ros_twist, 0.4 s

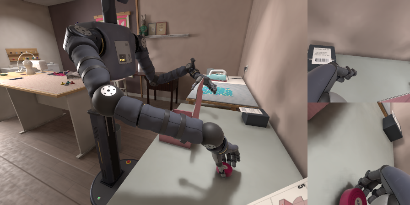R 674 -194 889, 34 -6 -94, 17 99 0, 46, tips 15 16 124, 21 79 125, 4 76 125, -13 71 121, -28 90 109. L 531 233 1061, 8 -78 -62, -99 -11 0, 96, tips 15 21 119, 21 -112 121, 4 -114 121, -12 -115 117, -28 -111 98. Base. Camera 602 -665 1316, -39 84 -37, 91 42 -1

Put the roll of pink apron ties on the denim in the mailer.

right_twist: {linear: {x: 0.001, y: 0.000, z: 0.138}, angular: {x: 0.00, y: 0.00, z: 0.00}}
right_gripper: {position: 0.032}
right_thumb: {thumb_x: 0.000, thumb_y: 0.000, thumb_z: 0.000}
right_index: {index_x: 0.000, index_y: 0.000, index_z: 0.000}
right_middle: {middle_x: 0.000, middle_y: 0.000, middle_z: 0.000}
right_ring: {ring_x: 0.000, ring_y: 0.000, ring_z: 0.000}
right_little: {little_x: 0.000, little_y: 0.000, little_z: 0.000}
left_twist: {linear: {x: 0.000, y: 0.000, z: 0.000}, angular: {x: 0.00, y: 0.00, z: 0.00}}
left_gripper: {position: 0.096}
left_thumb: {thumb_x: 0.000, thumb_y: 0.000, thumb_z: 0.000}
left_index: {index_x: 0.000, index_y: 0.000, index_z: 0.000}
left_middle: {middle_x: 0.000, middle_y: 0.000, middle_z: 0.000}
left_ring: {ring_x: 0.000, ring_y: 0.000, ring_z: 0.000}
left_little: {little_x: 0.000, little_y: 0.000, little_z: 0.000}
cmd_vel: {linear: {x: 0.000, y: 0.000}, angular: {z: 0.000}}
